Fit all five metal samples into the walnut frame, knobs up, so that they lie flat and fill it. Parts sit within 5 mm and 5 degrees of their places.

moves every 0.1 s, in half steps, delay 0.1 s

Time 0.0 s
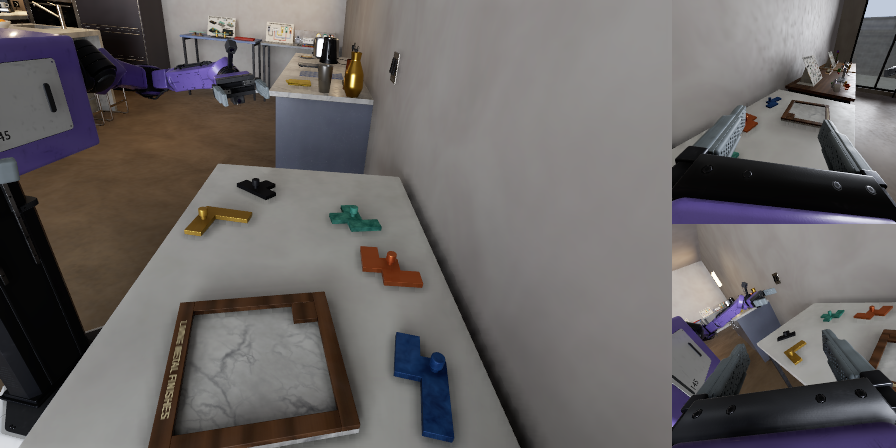C532 R396546356551507586583522449094e286559308 L448549474549507413413515452094e347562559

hold
B503500505
B509500516
B518501533
R508502502 L505502503 B526501548
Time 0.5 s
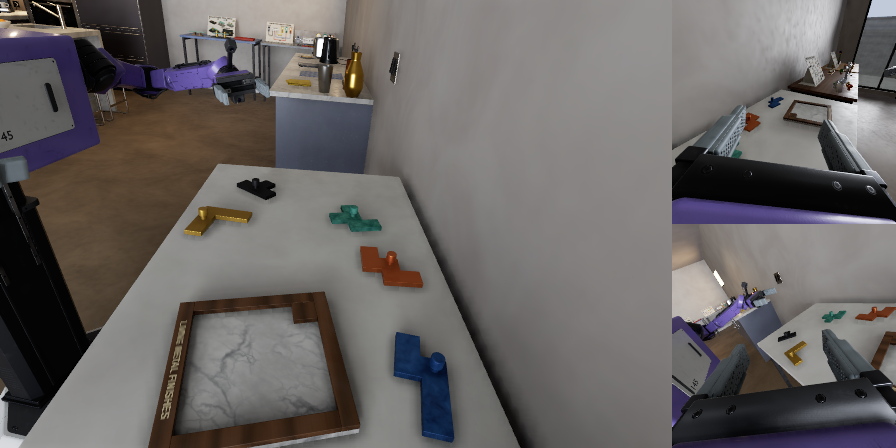C532 R402546359547507588585522453094e295559306 L448548479553507416416515448094e345562559

B533502560
B538502567
B541503572
B540503571
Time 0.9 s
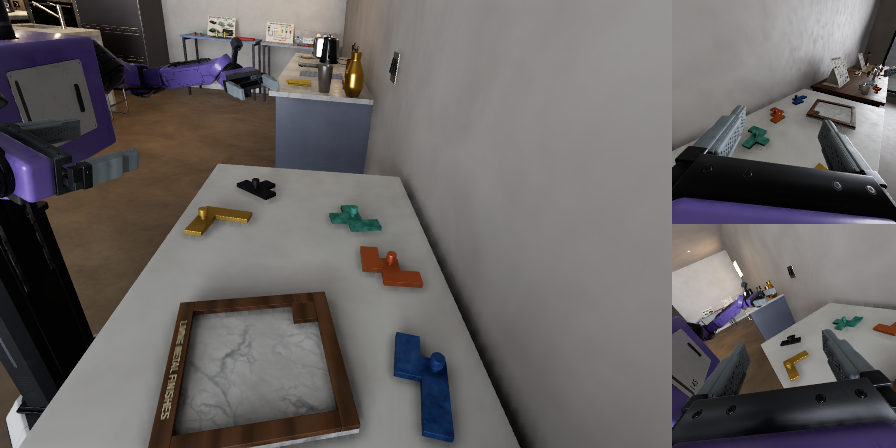C532 R430546375529507595593522470094e334559303 L453549502568507427427515433094e335562561

B537502567
L498500501 B533502557
B527501547
R496498499 B518501532
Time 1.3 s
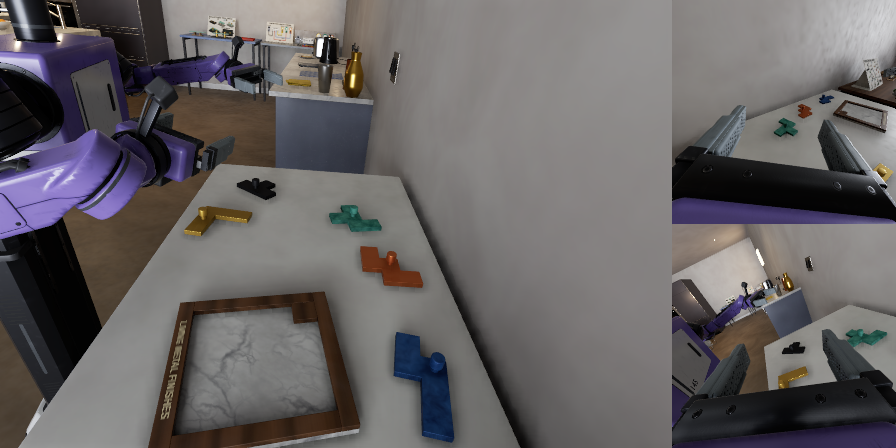C532 R450546393514507599596522485094e363559305 L453549522579507439439515423094e328562561

L497498497 B508500515
R493498494 L497496495
R493498494
L499498496
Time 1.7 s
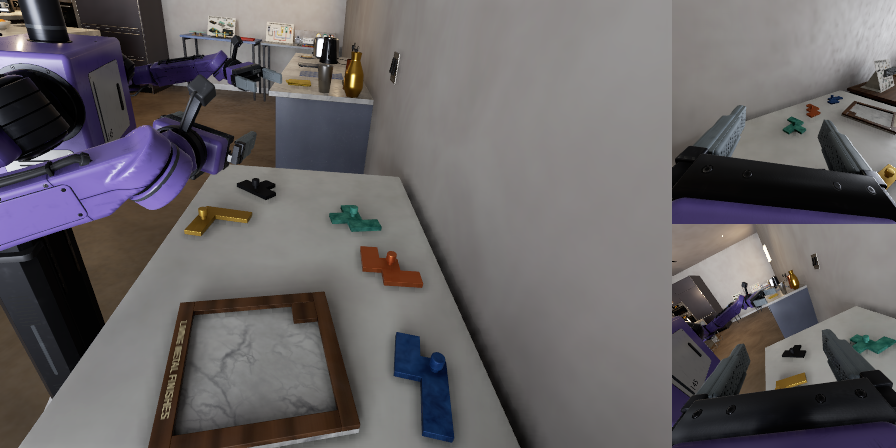C532 R454546398510507599597522489094e375559308 L452549527581507442442515420094e325562561

L502502500
hold
hold
hold
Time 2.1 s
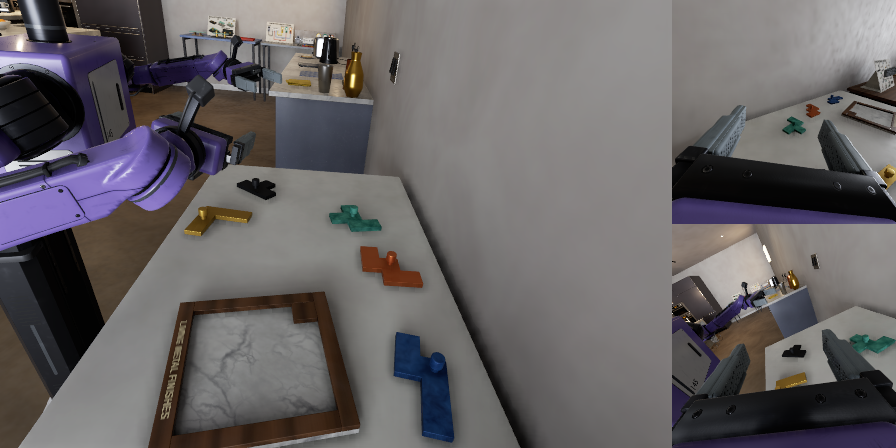C532 R455546398510507599597522489094e375559308 L452549527581507442442515420094e325562561

hold
hold
R500510518491492496460
R495520538482484491460
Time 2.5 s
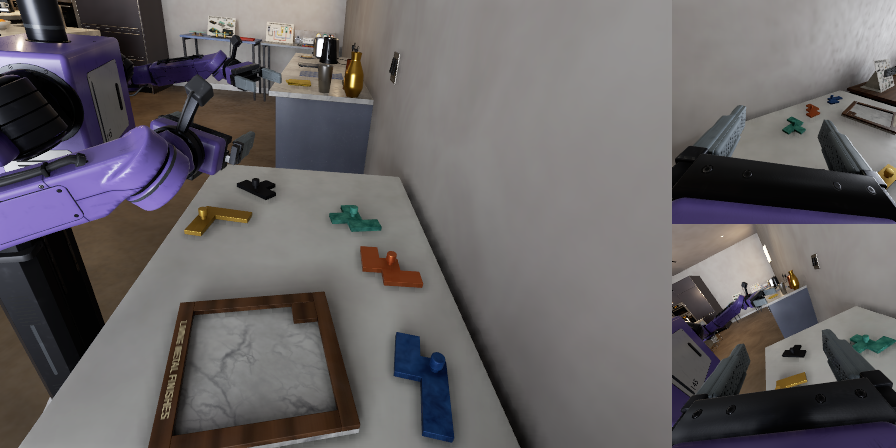C532 R455546398510507599597522489094e375559308 L452549527581507442442515420094e325562560

R490534566469474484465
R485546581460466480500
R478558589454460477500
R471564588451458474500
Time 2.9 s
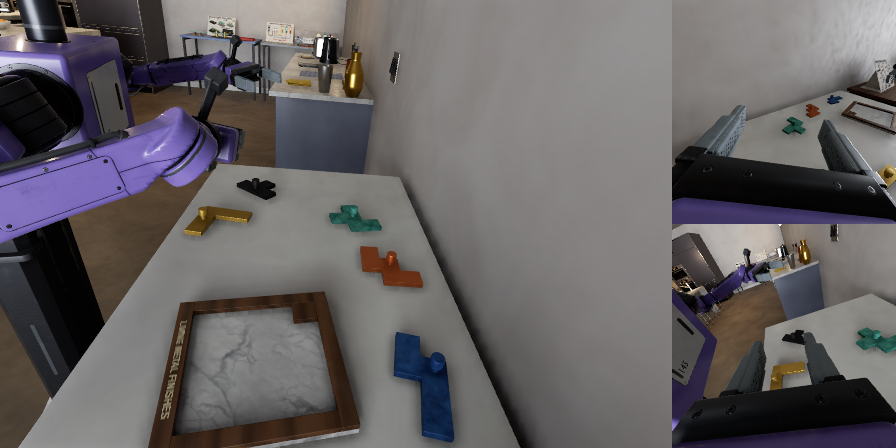C532 R453552409495525597599512502050e387554306 L452549527581507442442515420094e325562560

R463570584451458474500
R455572577451458474500
R447580574451458474500
R442588568451458474500
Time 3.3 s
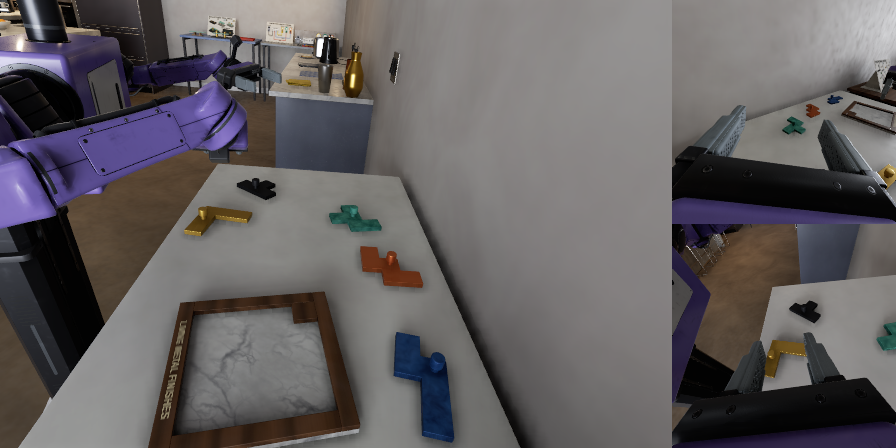C532 R446565424478554581597501526050e409544309 L452549527581507442442515420094e325562560

R438598561453460474500
R435606554454462477500
R438612545458466478500
R442614535463470481500
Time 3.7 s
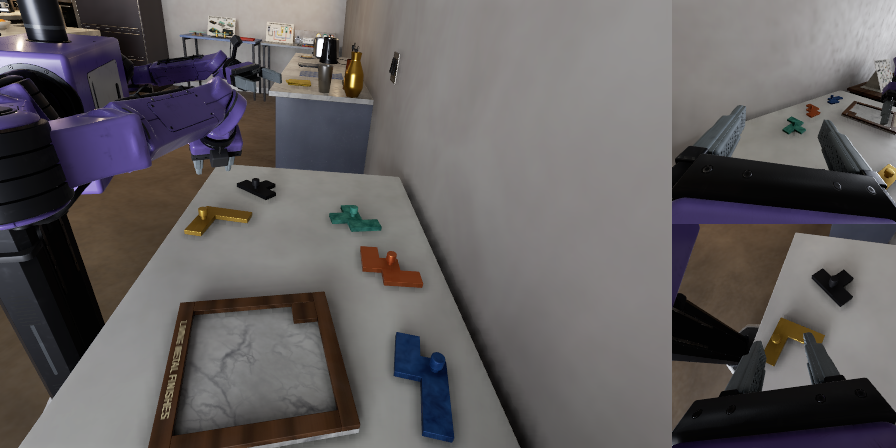C532 R436582434470578556587498549050e430535320 L452549527581507442442515420094e325562560

R455604526473478485500e573490581
R465590516482484489500
R479564509489492493500
R487544503495496497500
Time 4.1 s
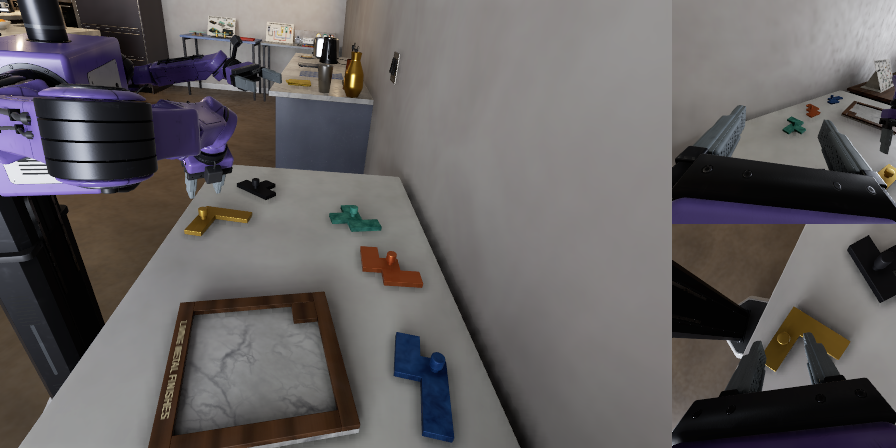C532 R428601439471588538579500561050e446532337 L452549527581507442442515420094e325562560

hold
hold
hold
hold
R497522505
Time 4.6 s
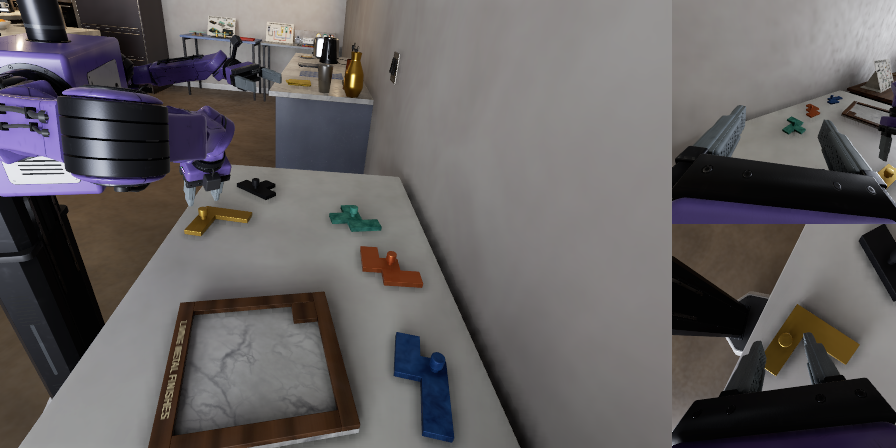C532 R427603439471589537579500562050e447532338 L452549527581507442442515420094e325562560

R491544512
R488558514498498500500
R491554510e518522527
R495542505e511522513
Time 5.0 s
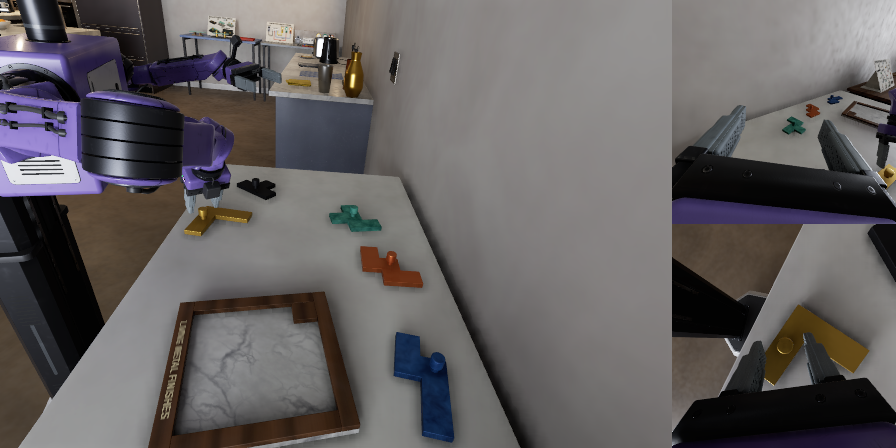C532 R425612441471589536578501562050e450535343 L452549527581507442442515420094e325562560

R500526502
R500512500
hold
hold
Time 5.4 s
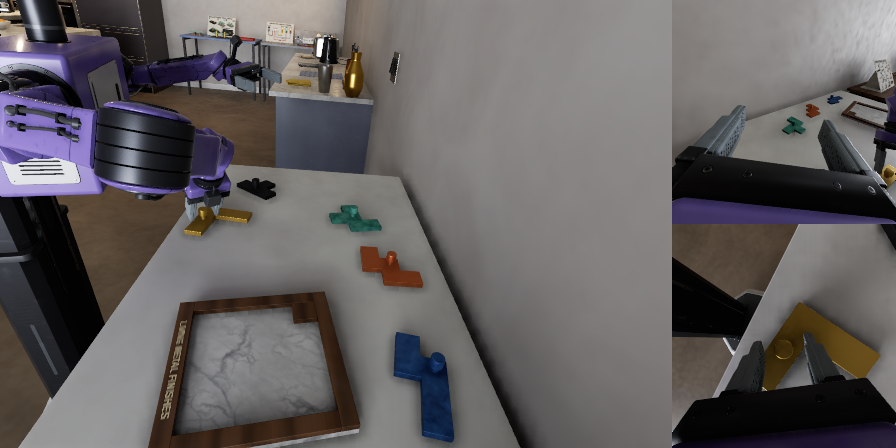C532 R425615442471589536578500562050e450537344 L452549527581507442442515420094e325562560

R500500500500500500460
R500500500500500500460
R500500500500500500465
hold
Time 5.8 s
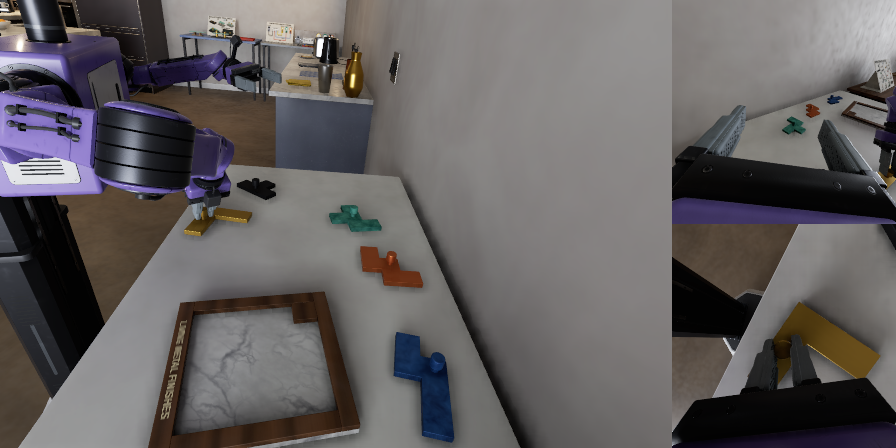C532 R425615442471589536578500562021e451537344 L452549527581507442442515420094e325562561

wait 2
R500478500
R503454497500504500500
R520424484500514500500
R543410467500526500500e452470433
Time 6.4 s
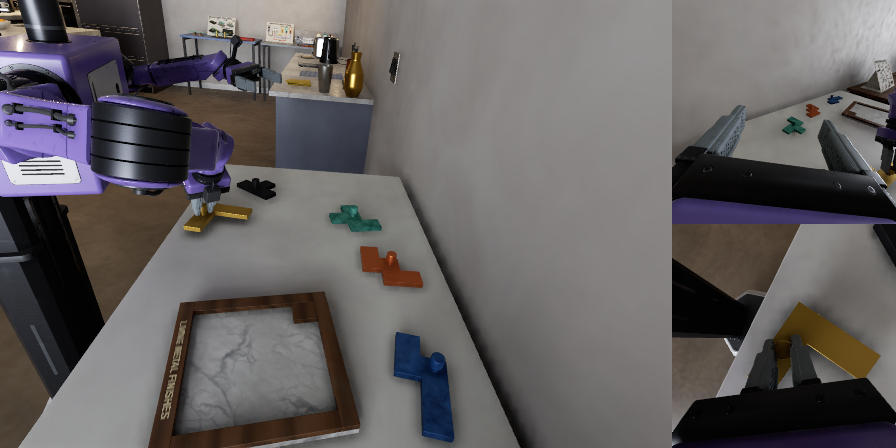C532 R426610441472589536579500561021e450535343 L452549527581507442442515420094e325562560

R570418449502542500500e432486407
R586440434502554500500e419504400
R589466431500556500500e424514416
R582482433500554500500e428516431
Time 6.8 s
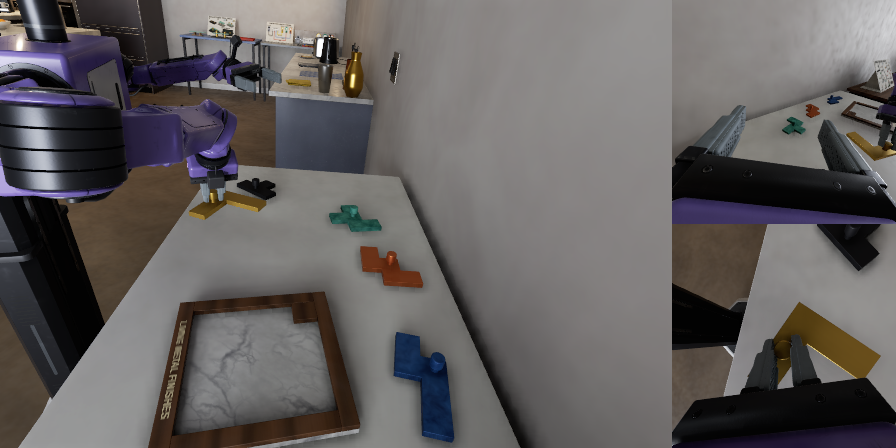C532 R437598433482588543592500539021e440532329 L452549527581507442442515420094e325562560

R574492440498550500500e438496448
R565496446498544500500e447468465
R558498448498542500500e453440480
R555498450500540500500e457428492
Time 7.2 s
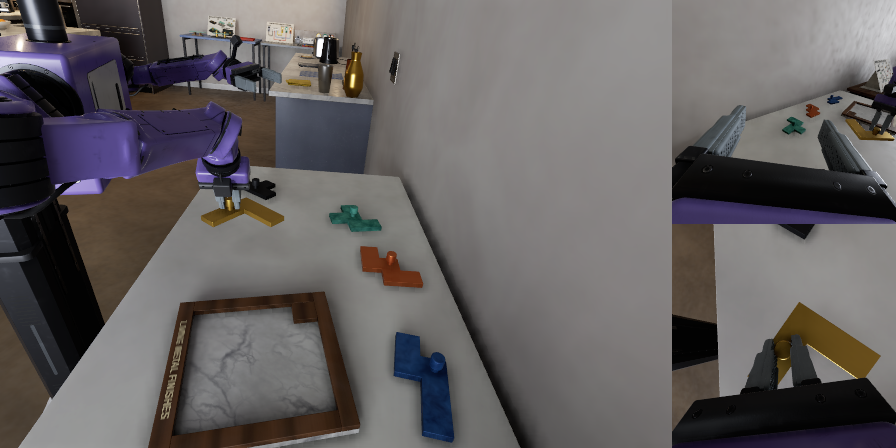C532 R450596422494589546599500512021e428532319 L452549527581507442442515420094e325562560

R564500441500546500500e452410501
R573500429498554500500e449394514
R570498433499552498500e454400520
R550498448498538500500e469422525
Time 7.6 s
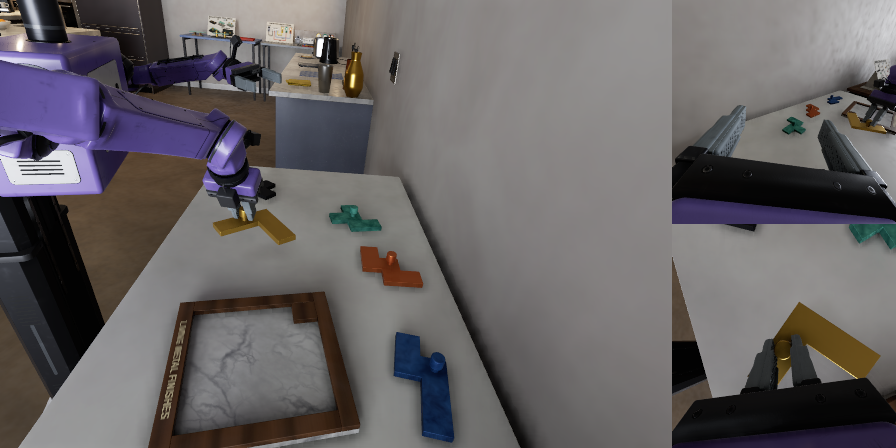C532 R462596411509589545598501479021e418513320 L452549527581507442442515420094e325562561

R517500471501522504500e485394562
R516500477500518502500e490354617
R527498474499520498500e489360629
R536496472498522493500e490408600
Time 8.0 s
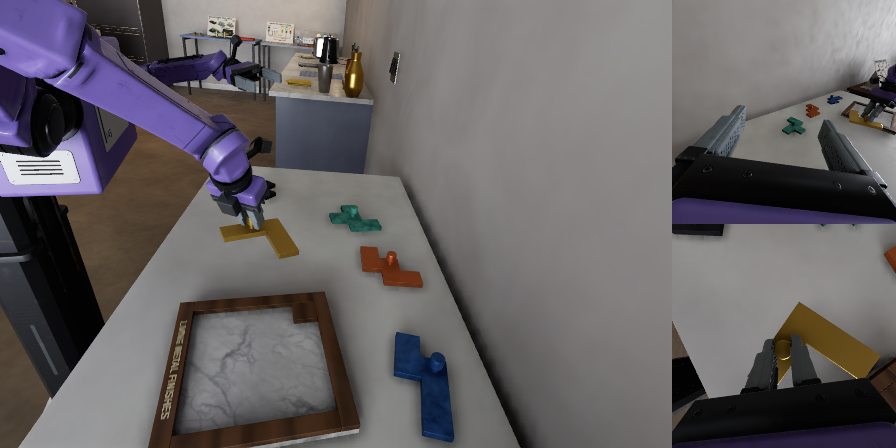C532 R465596406512589545595503468021e416499328 L452549526581507442442515420094e325562560

R529498474499522496500e492454560
R526500467499524498500e492470541
R539500448500536500500e492472543
R554498431500552500500e491472545
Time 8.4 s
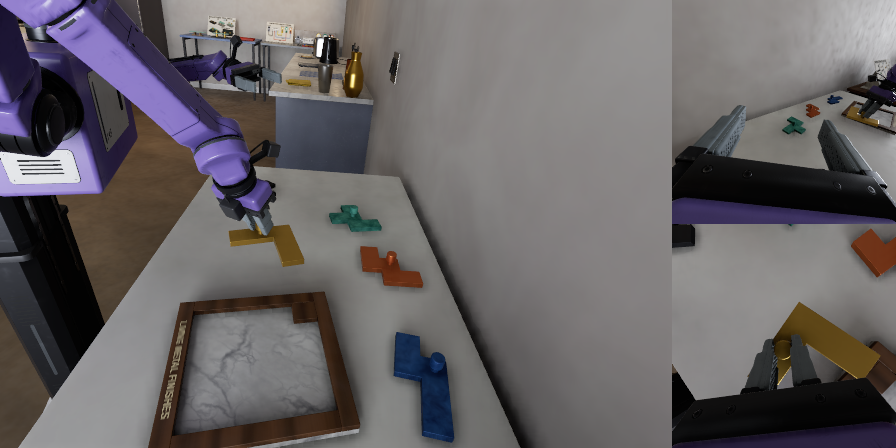C532 R471596401520589541589500455021e415486342 L452549527581507442442515420094e325562560

R565498419500562500500
R564498413498566500500
R561500408498568500500
R558500407500568500500
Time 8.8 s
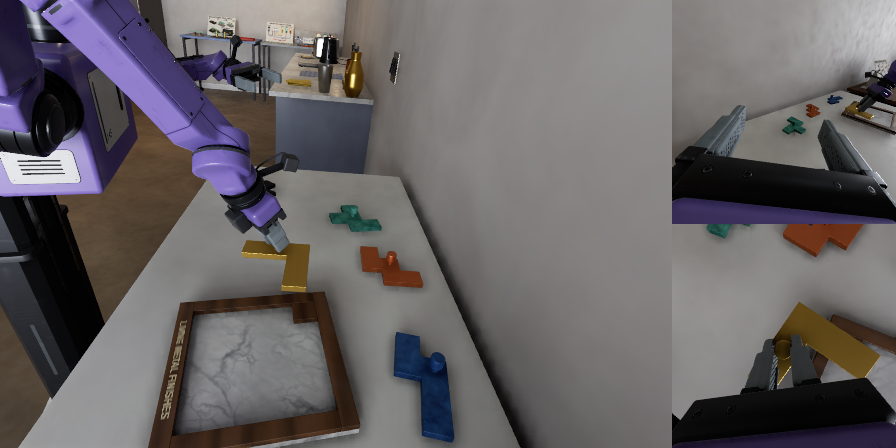C532 R483596385535589530564501423021e414482350 L452549527581507442442515420094e325562560

R553500408500568500500
R549498409500568500500
R545500408498568500500
R543498408498568500500
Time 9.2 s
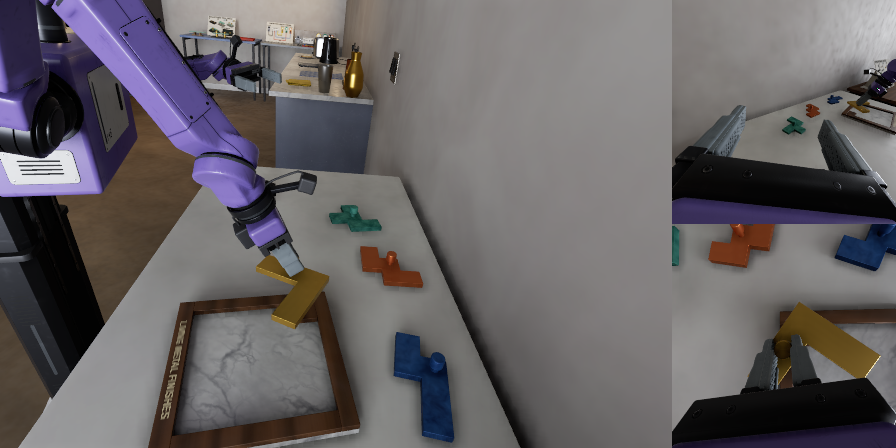C532 R491596371543589516533501405021e416481355 L452549527581507442442515420094e325562560

R537500406498568500500
R533500405500568500500
R529502406500568500500
R527506406500568500500e552520576
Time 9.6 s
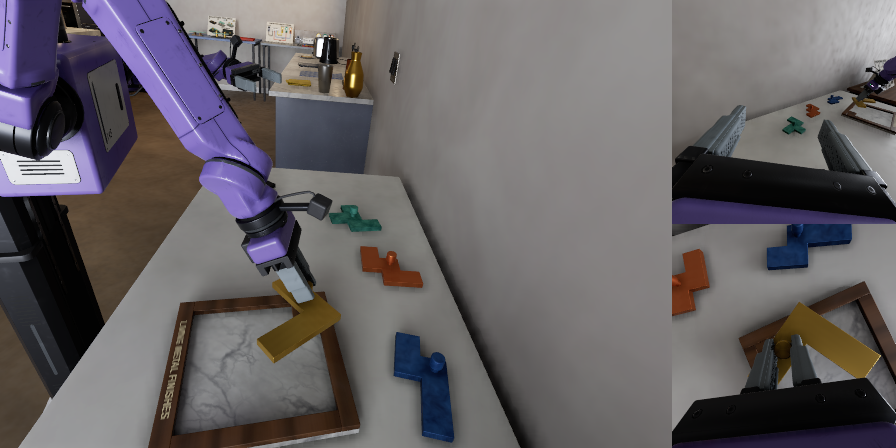C532 R497596354546589497492501400021e421480364 L452549527581507442442515420094e325562560

R523516405498568500500e564534583
R519530412498564500500e571548579
R512548433498548500500e567552547
R506558458500532500500e553548511
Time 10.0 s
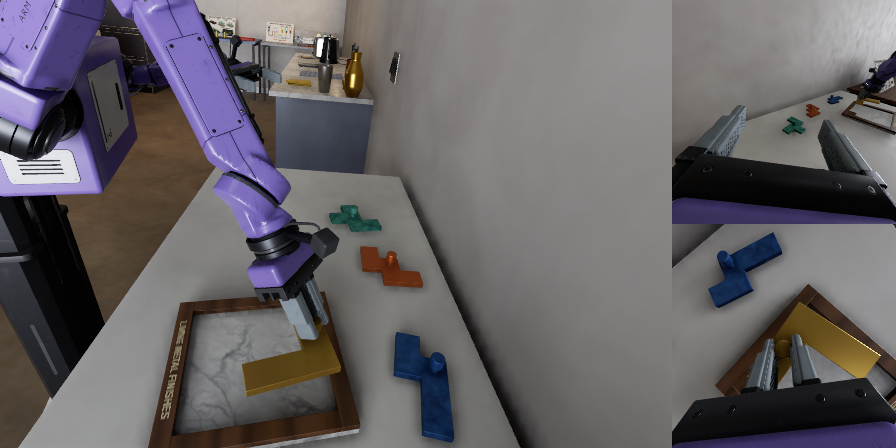C532 R501600337540589478452501413021e434488379 L452549527581507442442515420094e325562560

R501554480e536534486
R498538493500506500500e519520480
R498520500
hold
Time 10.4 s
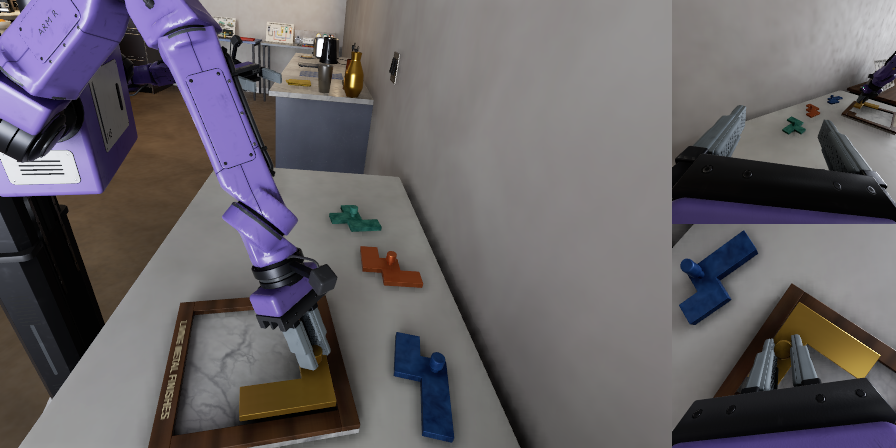C532 R502608334539589476446501416021e438492377 L452549527581507442442515420094e325562560

hold
hold
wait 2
R501502504
R502504507500500502500
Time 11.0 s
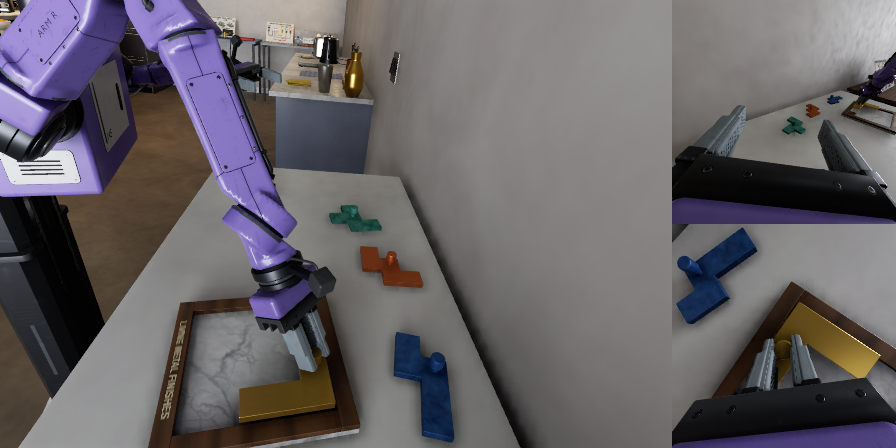C532 R502608334539589476446501416021e438492376 L452549527581507442442515420094e325562560

R502508507
R501510504
R502512500
R503512497
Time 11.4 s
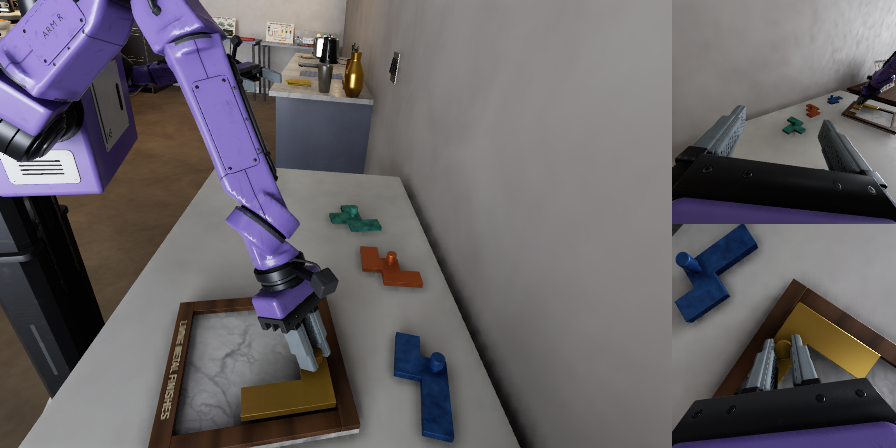C532 R502610335538589476446500416021e440493377 L452549527581507442442515420094e325562560

R505512495
R505510497
hold
R500502500
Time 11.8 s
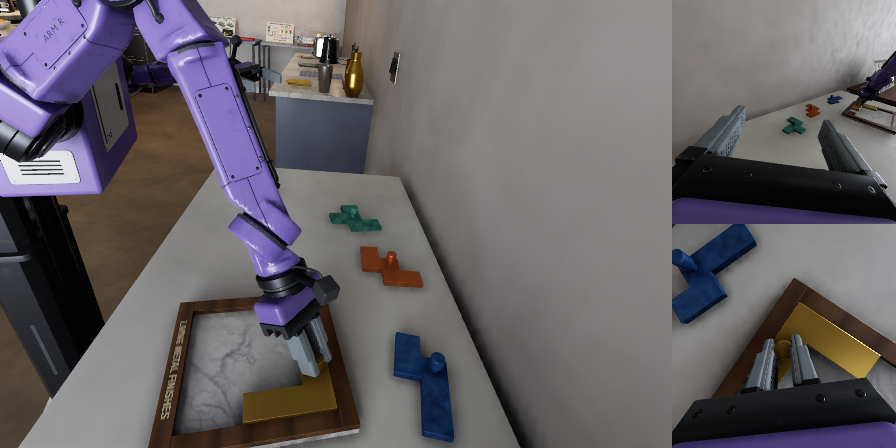C532 R503612335538589476446500416021e441495376 L452549527581507442442515420094e325562560

hold
hold
R500500500500500500517
hold
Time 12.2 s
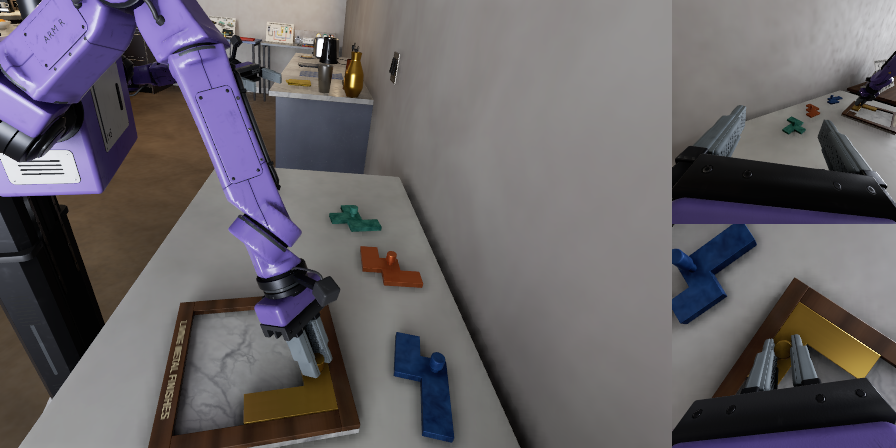C532 R503612335538589475446500416021e441495375 L452549527581507442442515420094e325562560

hold
hold
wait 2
R498482500
R498464500
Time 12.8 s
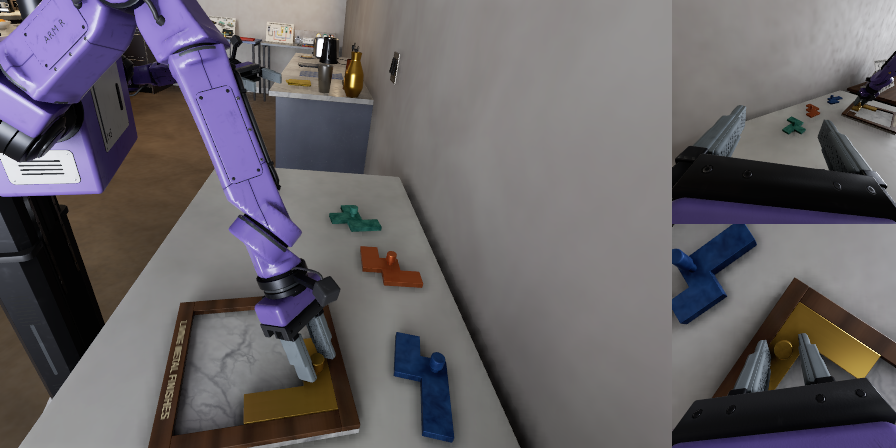C532 R503612335538589475446500416038e441495375 L452549527581507442442515420094e325562560

R500436500
R500418500
R500416500
R498428500500500500512
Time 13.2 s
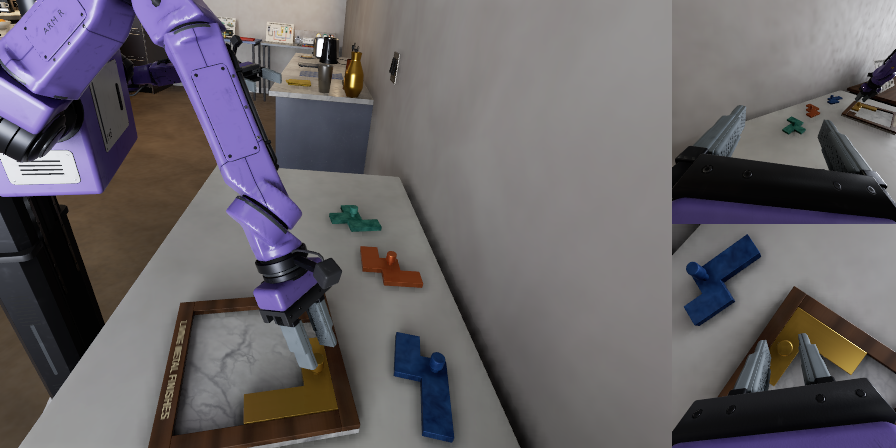C532 R503601335539589475446500416038e436490384 L452549527581507442442515420094e325562561

R500452500
R500470498
R500484498
hold
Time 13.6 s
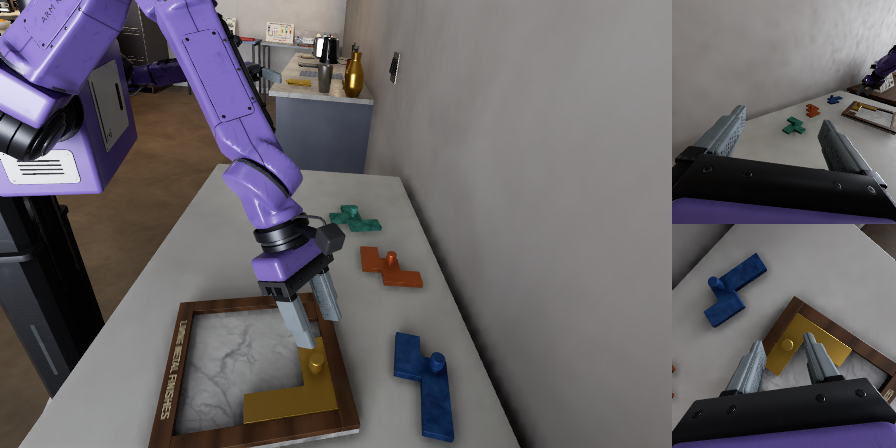C532 R503593335539589475446500416050e433488388 L452549527581507442442515420094e325562560

hold
R500500500
hold
hold
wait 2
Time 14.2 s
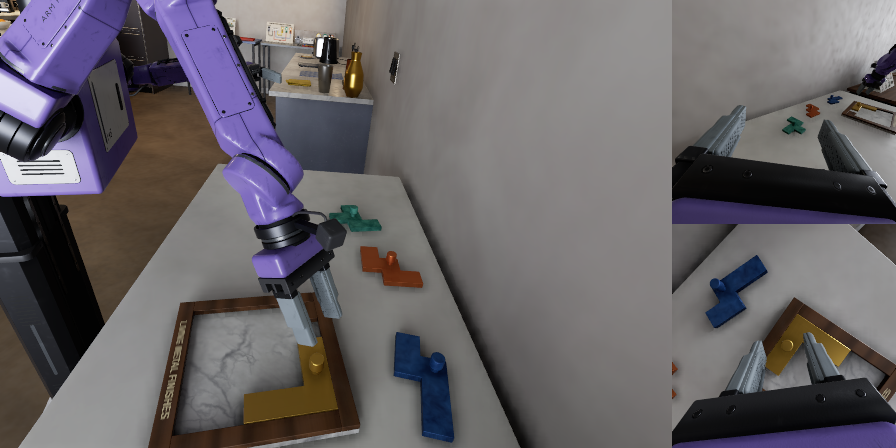C532 R503592335539589475446500416050e433488389 L452549527581507442442515420094e325562560

R505502505500496500500
R513506513498492500500e505506503
R523510524496484499500e509508506
R532514537494478499500e511512507
R544518550494470499500e514512501
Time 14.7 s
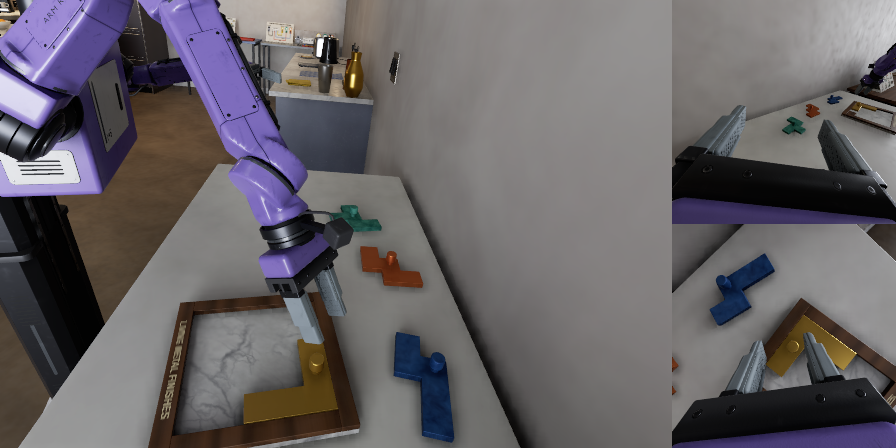C532 R505593337540589477451499413050e434489389 L452549527581507442442515420094e325562560

R551522562492464498500e515514499
R558526576490458498500e517516498
R563530589489452495500e519518498
R567532605487448493500e521520497
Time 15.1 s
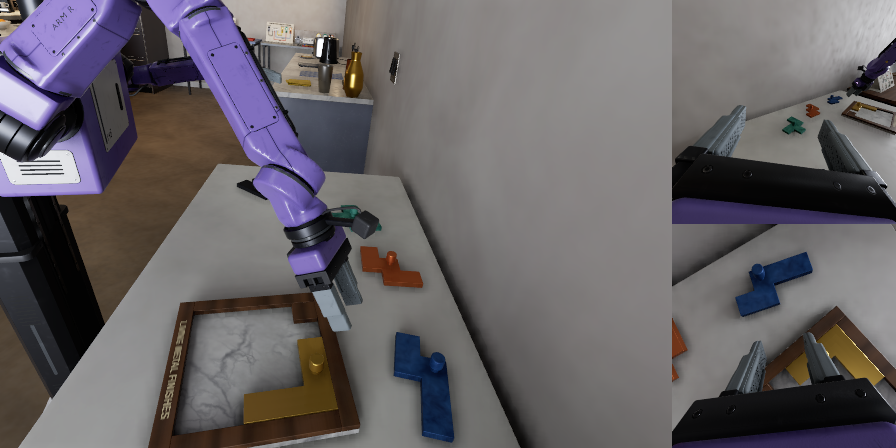C532 R514598348545587481471495404050e436492390 L452549527581507442442515420094e325562560

R568532617485444492500e521522497
R567532631484442490500e524524495
R565530641484440490500e524528494
R560528650482440488500e524528494
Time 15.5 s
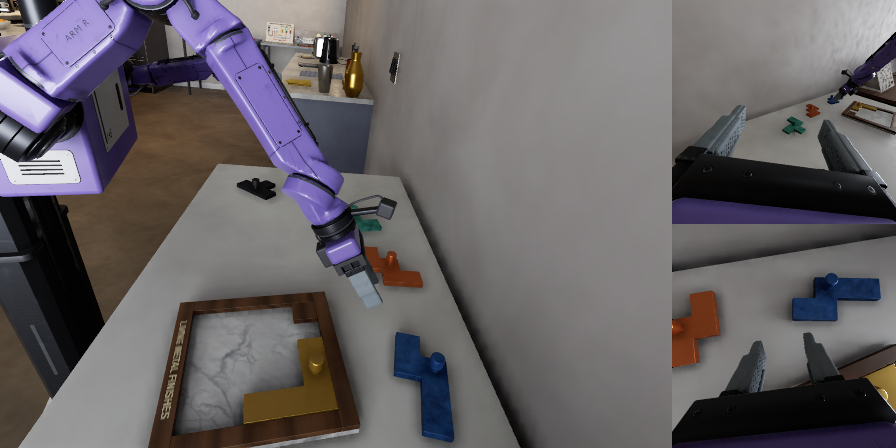C532 R526603369554584490504486401050e440496390 L452549527581507442442515420094e325562560

R554524659482442488500e525534492
R546518666483442486500e527532490
R540512666482444488500e528534488
R532506664480448487500e528538486
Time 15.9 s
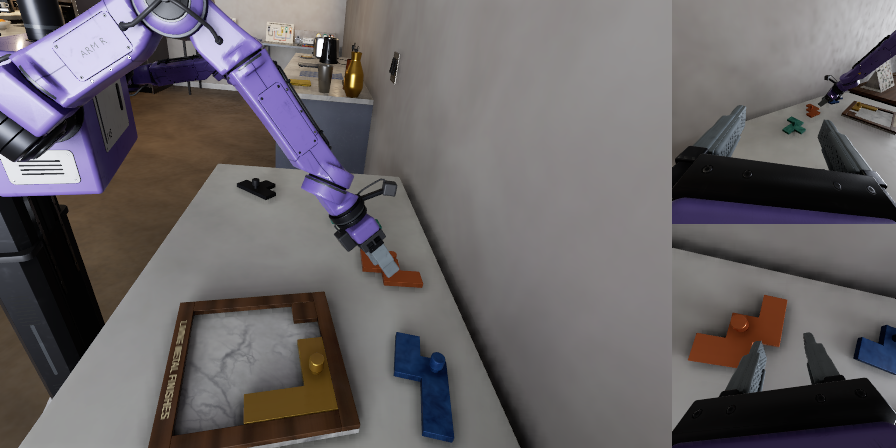C532 R535608396561579502536474410050e445502391 L452549527581507442442515420094e325562561

R524502658480452489500e526540488
R518496646482456491500e526540488
R511492634481460495500e525542492
R505490616482464500500e522540493
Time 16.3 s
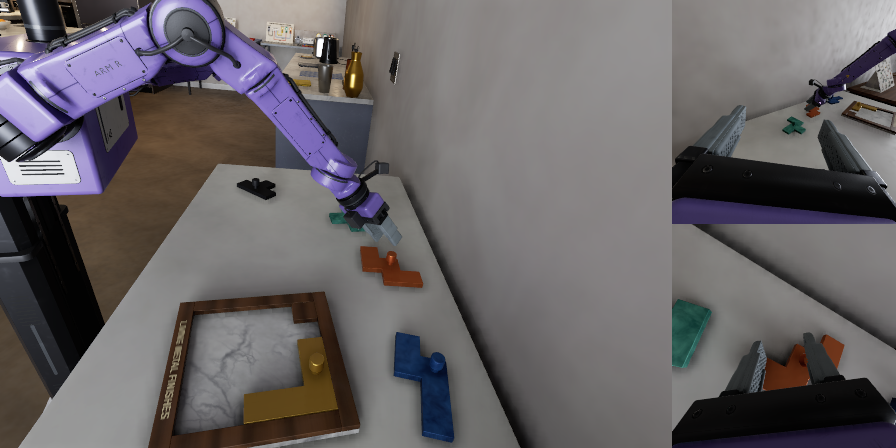C532 R539608426564576511559460430050e450510389 L452549527581507442442515420094e325562561

R496492600480468505500e521542491
R490492584483470510500e519540488
R483496570484470517500e520542486
R478498556487470521500e517540488
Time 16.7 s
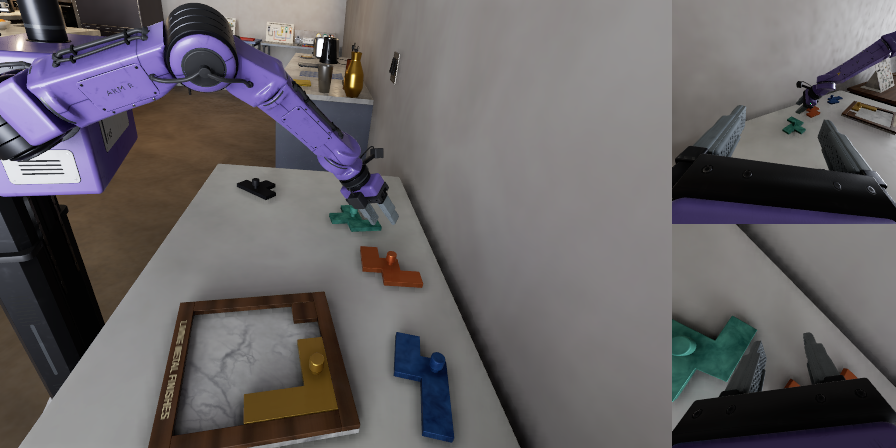C532 R538607442557581513573457447050e454517388 L452549527581507442442515420094e325562560

R474498547488468526500e516542485
R470496540493466529500
R467494535497464530500
R464492530503464532500
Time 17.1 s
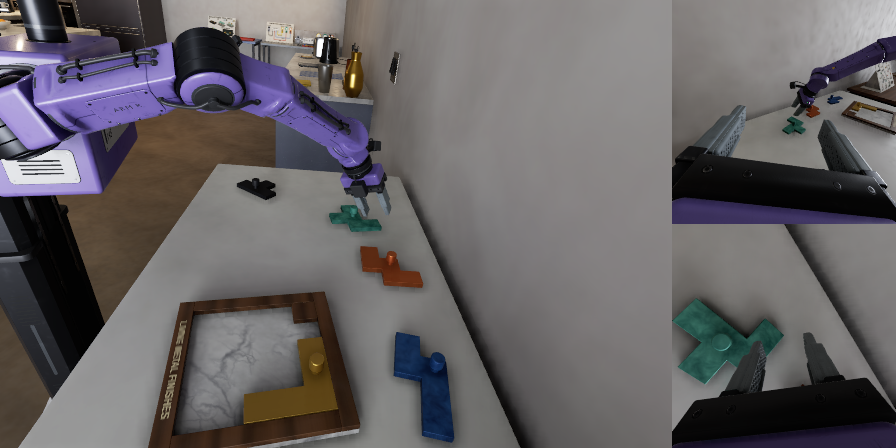C532 R534607449543589517586466462050e456522386 L452549527581507442442515420094e325562560

R462488530507462531500
R465484526512462528500
R467482525514462526500
R470478522517464523500e508534485
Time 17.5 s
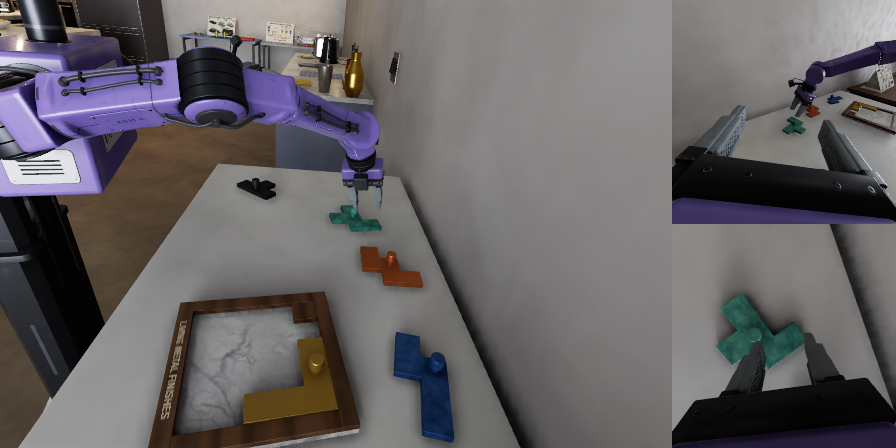C532 R528605454522594528597483482050e457528384 L452549527581507442442515420094e325562560

R473476518518468519500
R476476513519470515500
R479476511520474513500
R484476508518478511500
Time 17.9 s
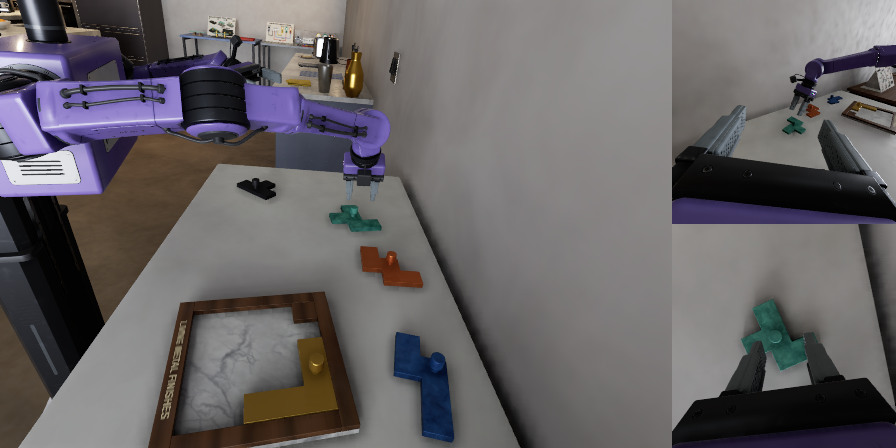C532 R523601457505591540600495500050e458532381 L452549527581507442442515420094e325562561

R488480507516482510500
R490486506513486507500
R495490505509490504500
hold
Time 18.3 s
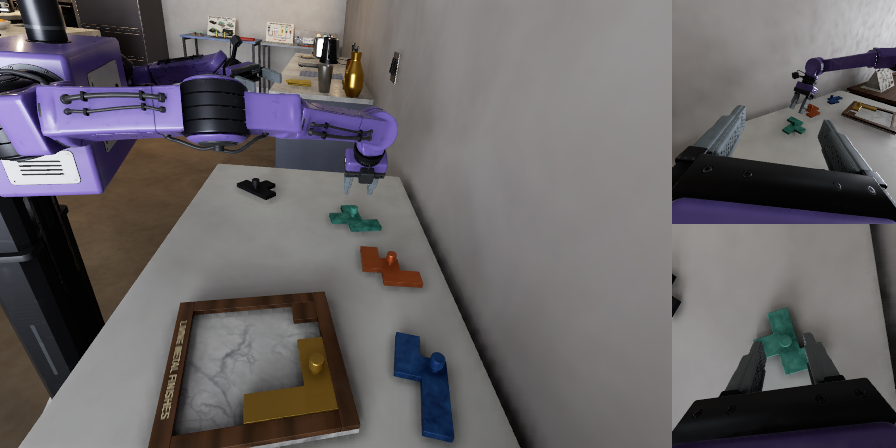C532 R521597458495587549599500510050e459535380 L452549527581507442442515420094e325562561

R498496500
hold
hold
hold
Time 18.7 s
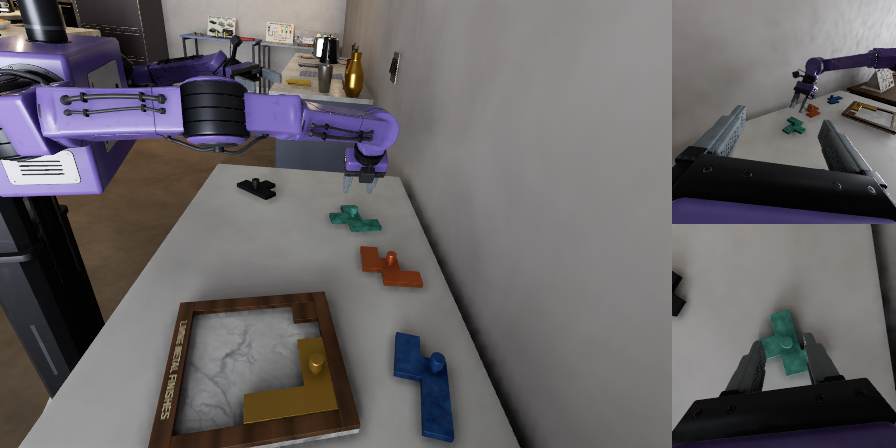C532 R521597458494587550599500512050e459535380 L452549527581507442442515420094e325562561

R499526506
R500550510
R499572514
R501574515
R500568510
